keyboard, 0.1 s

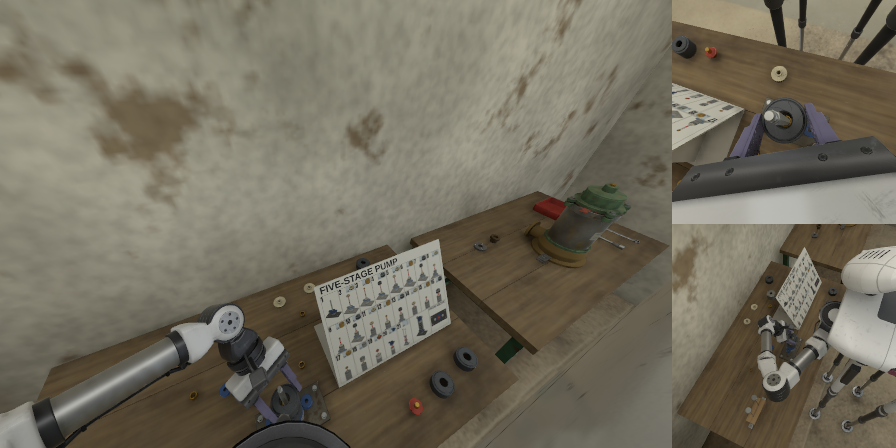R -107 583 144, 48 81 -33, -56 0 -83, 57. Base. Camera 734, 0 61 79, 100 0 0

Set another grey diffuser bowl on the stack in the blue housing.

> f6 s1 x10
